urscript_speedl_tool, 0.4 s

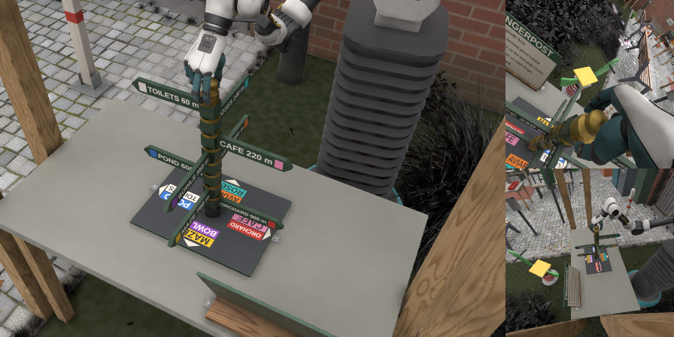R -69 728 919, -1 100 1, -41 1 -91, 47, tips 15 16 124, 24 77 125, 6 78 125, -10 41 63, -21 39 58. Base. Camera 1187, 3 73 68, 100 -4 0

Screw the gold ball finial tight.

speedl(in_tool([-0.001, 0.001, -0.001, 0.00, 0.01, -1.79]), a=5)
rq_move(130)
set_thumb([0.000, 0.000, 0.000])
set_index([0.000, 0.000, 0.000])
set_middle([0.000, 0.000, 0.000])
set_ring([0.000, 0.000, 0.006])
set_little([0.000, 0.000, 0.002])
set_base([0.000, 0.000, 0.000])
